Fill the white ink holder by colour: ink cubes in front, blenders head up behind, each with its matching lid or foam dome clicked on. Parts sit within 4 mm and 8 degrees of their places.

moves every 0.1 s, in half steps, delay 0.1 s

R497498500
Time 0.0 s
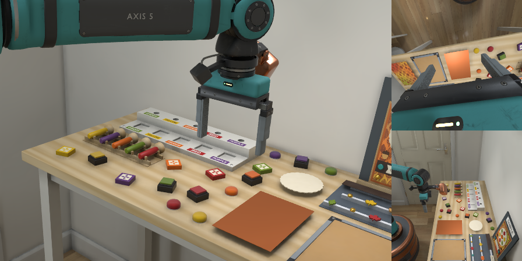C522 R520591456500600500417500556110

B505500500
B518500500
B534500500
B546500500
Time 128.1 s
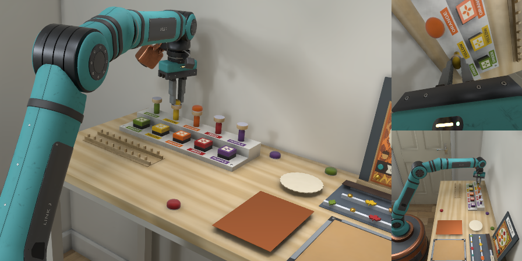C522 R491624611500600500421500439019

R502504499
R502496499500500500500
R502488499
R500482497
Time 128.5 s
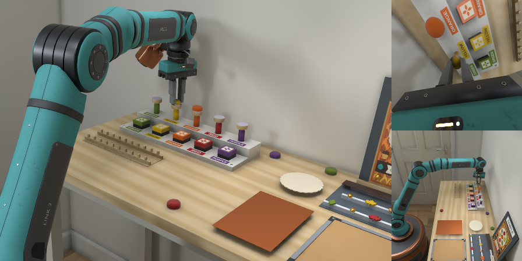C522 R491624611500600500421500439019

R500480497
hold
R500492497
hold
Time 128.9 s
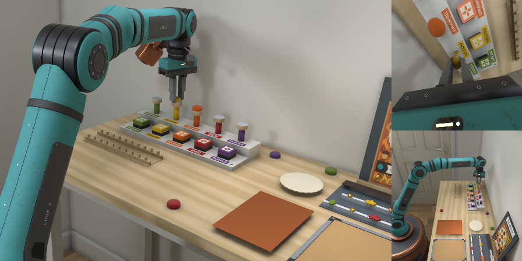C522 R491622611500600500421500439019

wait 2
R500504497
R500512497
R500514497
R500510497
hold
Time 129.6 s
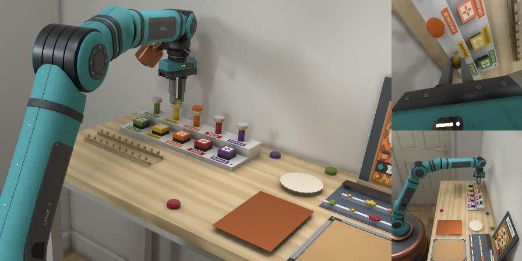C522 R491624611500600500421500439019

hold
R500500497500500500522
hold
hold
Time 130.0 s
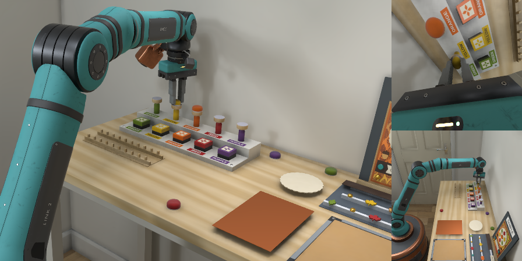C522 R491624611500600500421500439029

hold
hold
hold
R500480497
R502464489
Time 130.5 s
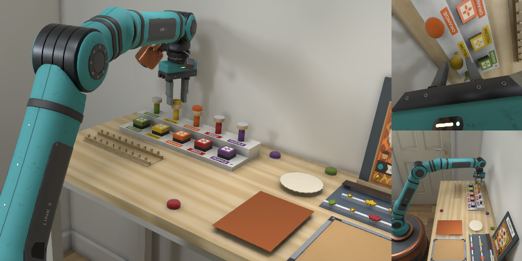C522 R491625611500600500421500439041

R503450458
R505448419
R506458378
R506470351
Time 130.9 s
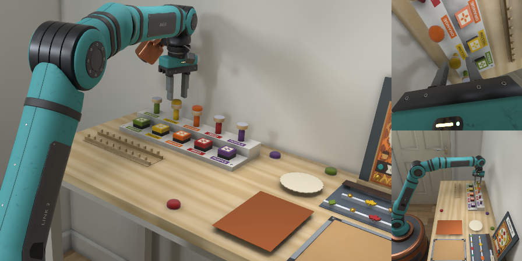C522 R491619606500600500421500439041

R507486335
R506496331
R507502328
R505508329
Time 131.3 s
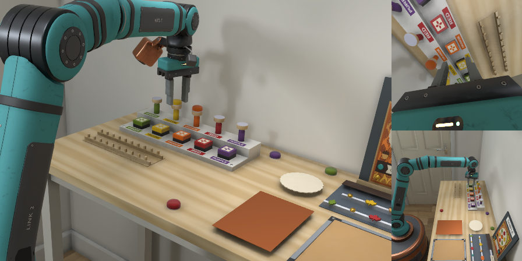C522 R492616581500600500421500439041

R505512329
R506516331
R506520331
R506524331
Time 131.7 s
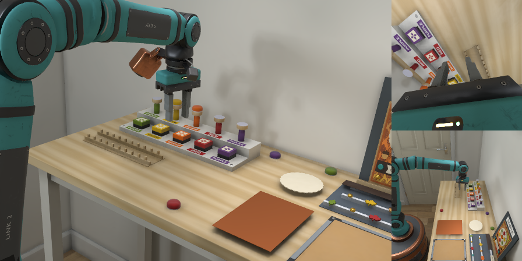C522 R493618554500600500421500438041

R505528332
R506532334
R504536335
R505544339
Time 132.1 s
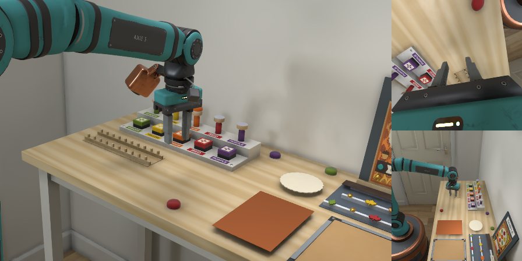C522 R494622527500600501421500438041

R503554350
R505562369
R502564409
R501558447
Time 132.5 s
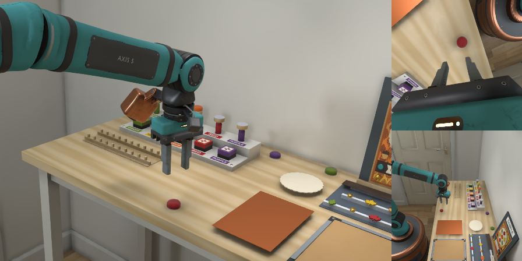C522 R495631503500600501421500438041

R500544477
R500526493
hold
R499502498
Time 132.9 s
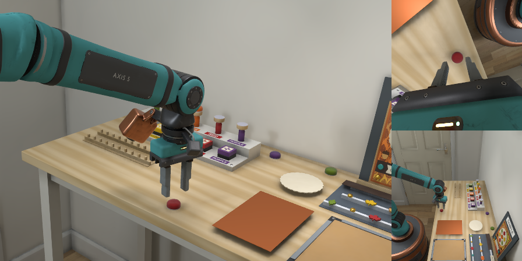C522 R496639496500600500421500438041

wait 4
R498498501
hold
hold
hold
R497516500
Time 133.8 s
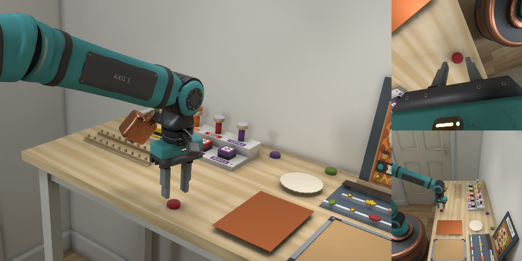C522 R495640496500600500421500439041

R496532501
R496540501
R497536500
R497522500
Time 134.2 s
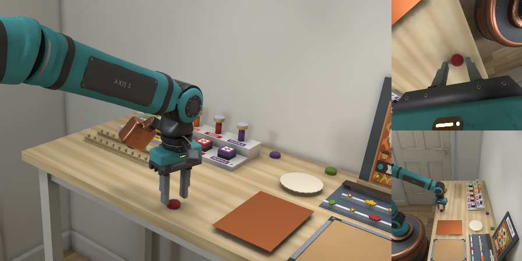C522 R495645497500600500421500439041

R499512498
hold
hold
hold
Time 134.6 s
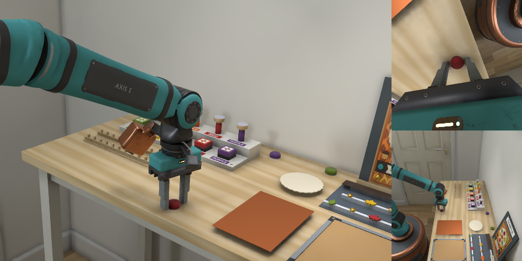C522 R495647497500600500421500439041

hold
R500498500500500500494
hold
hold
R499498498500500500494
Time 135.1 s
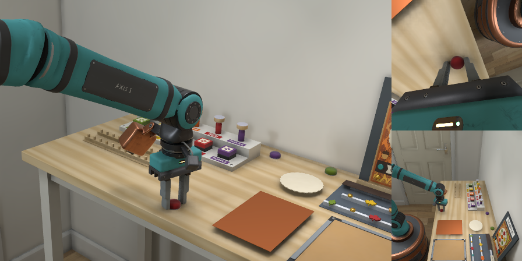C522 R495647497500600500421500439035

hold
R499498498500500500494
hold
hold
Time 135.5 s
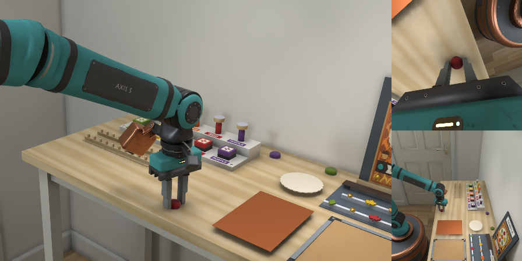C522 R495647497500600500421500439028

R498490501500500500494
R501476504
R506458521
R514440549502500499494
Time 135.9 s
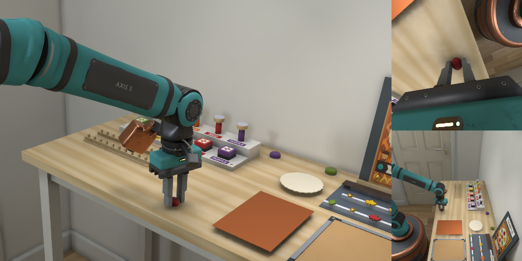C522 R495645497500600500421500439024

R524428582
R531424609
R537426627
R539428636500500500494
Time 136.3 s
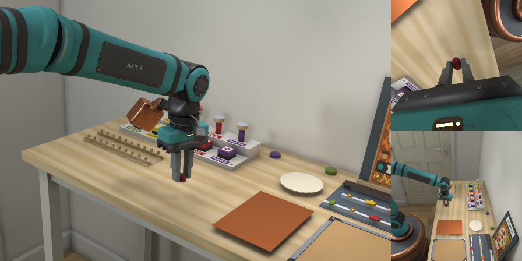C522 R499634510500600500421500439021

R542434641
R542438643
R543442645500500500504
R543444645
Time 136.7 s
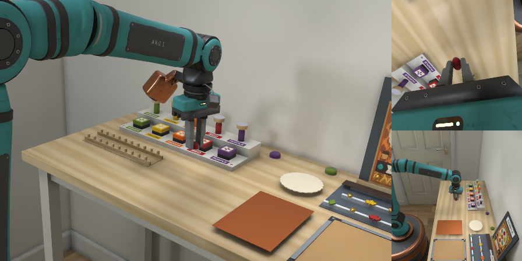C522 R506624533500600500421500439020

R544448647
R543454648
R544458649
R545464651
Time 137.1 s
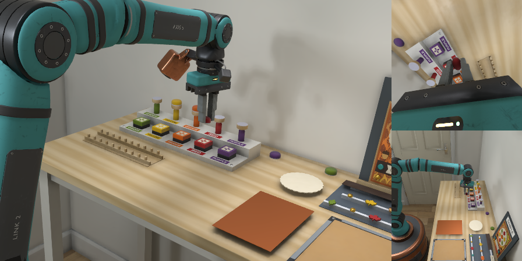C522 R513616557500600499421499439020

R544474647
R542490641503498500500
R534510612
R521530572
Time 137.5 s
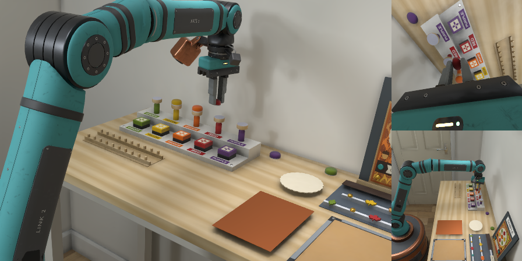C522 R520612581500600499421499438020

R511534534502500499500
R503526510
R501516502
hold
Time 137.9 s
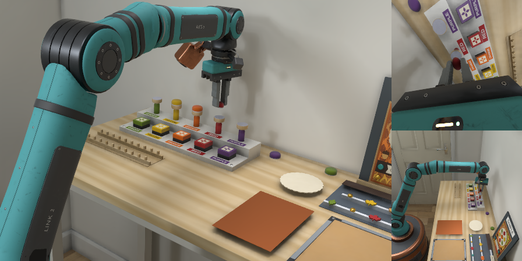C522 R523617587500600500421500438020

hold
hold
hold
R502512496
R504526495
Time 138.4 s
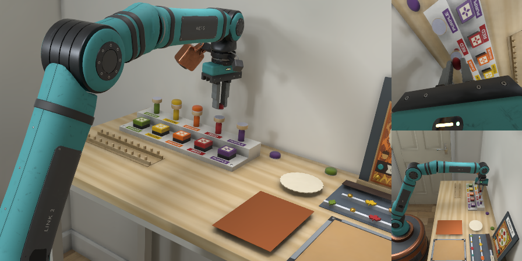C522 R523618587500600500421500438020

R504532495
R502530496
R500524497
R499520498
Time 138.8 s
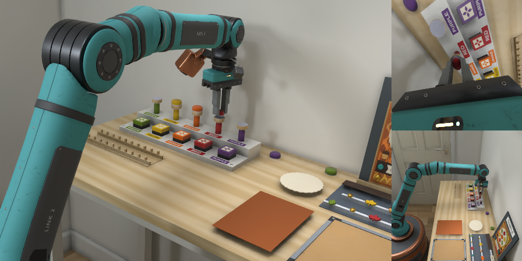C522 R523623587500600500421500438020

R500514500
R499510498
R500504500
R499496498
R499488498
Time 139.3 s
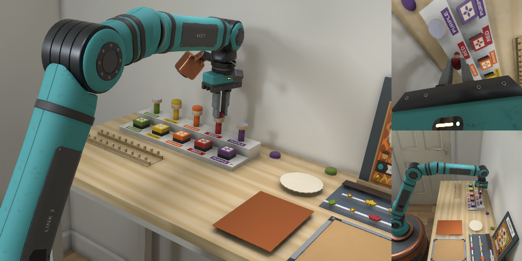C522 R523625587500600500421500438020

R499480498
R499478498
hold
hold
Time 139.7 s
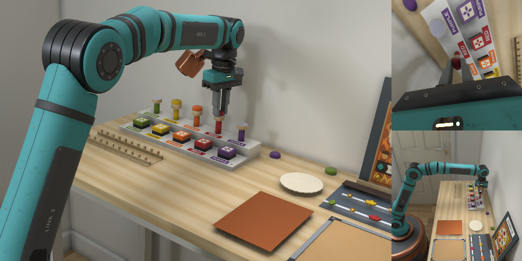C522 R523623587500600500421500438020

hold
hold
R499506498
R499512498
R499514498
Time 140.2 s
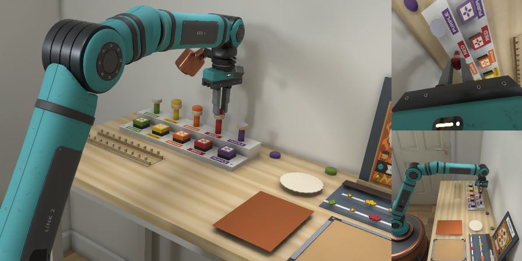C522 R523622587500600500421500438020

R500510497
hold
hold
hold
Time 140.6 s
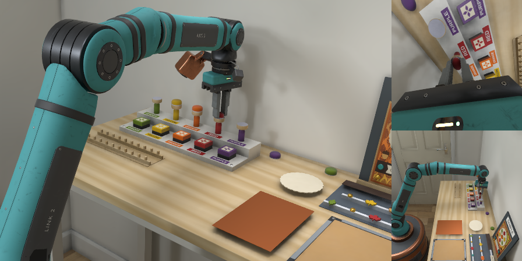C522 R523625587500600500421500438020

R499498498500500500522
hold
hold
hold
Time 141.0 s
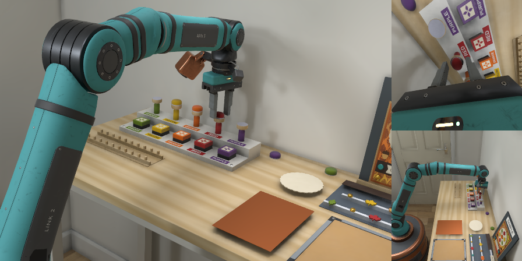C522 R523625587500600500421500438042

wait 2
R499482496500498500500
R503468490499492498500
R528462467498470494500
R557470443497446490500
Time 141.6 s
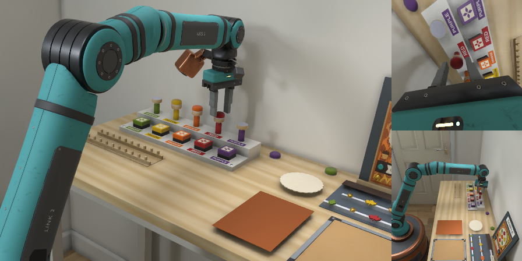C522 R524622586501600500423500436042

R597488426496424485500
R625508427494410482500
R642528439493402480500
R647546456490400480500
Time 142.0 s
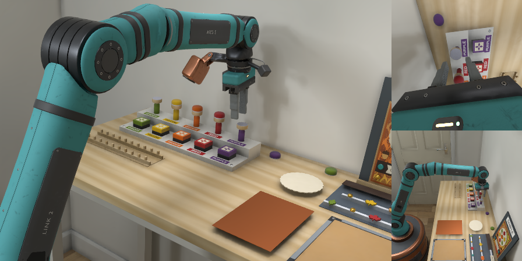C522 R539621576509600500456504410042

R636564476490404480500
R616578491491412482500
R578578501495434486500
R542566503498458491500
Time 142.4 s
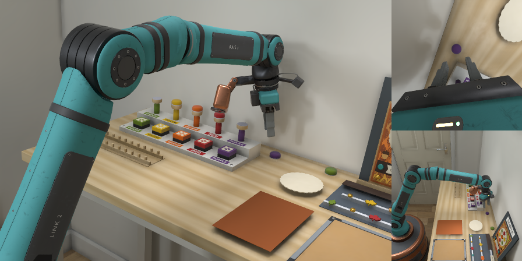C522 R560631572518598503507501400042

R516544501
R503526500
hold
R499504498499500498500
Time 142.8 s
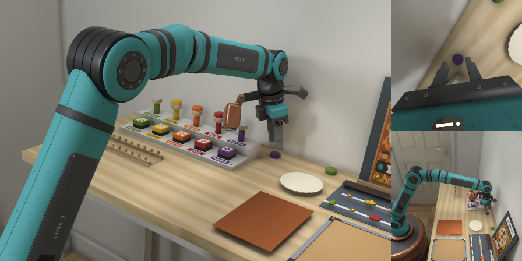C522 R564639572520598505520501402042

hold
hold
hold
R499516498
R499532498
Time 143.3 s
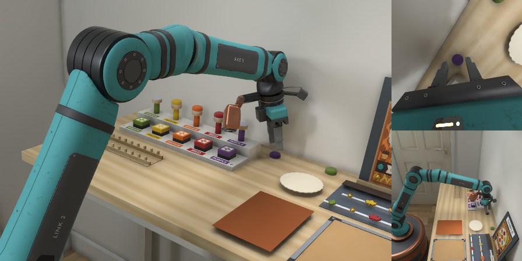C522 R564640572521598504520500402042

R499540498
R499534498
R498520497
R498510497
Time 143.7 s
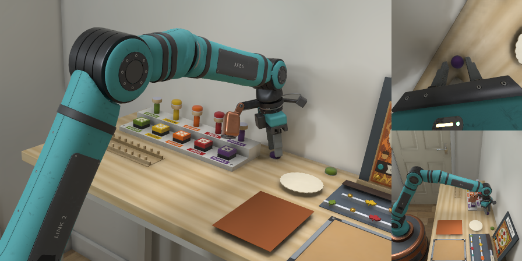C522 R564645572521598504520500402042

R499504498
hold
hold
hold
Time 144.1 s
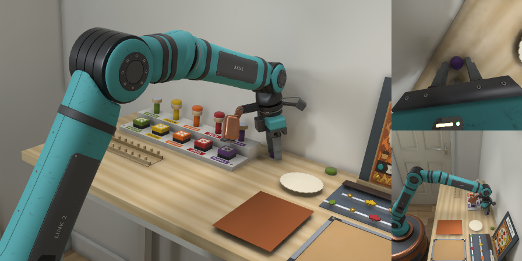C522 R564647572521598504520500402042

hold
R499496498500500500494
hold
R499496498500500500494
hold
